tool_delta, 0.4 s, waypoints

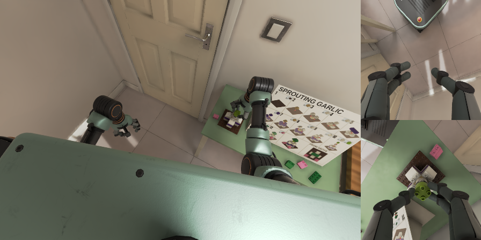R 313 678 367, -1 100 3, -25 -3 97, 22, tips 0 -18 144, 12 21 146, -12 21 146. L -254 664 256, 0 100 0, -86 0 -52, 42, tips 0 30 146, 12 -29 147, -12 -28 146. Base. Camera 1531, 0 90 43, 100 0 0

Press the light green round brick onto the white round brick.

R499500509500501500486t500523489i500479492m500479492 L500500500500500500500t500499500i500500500m500500500 B500500500
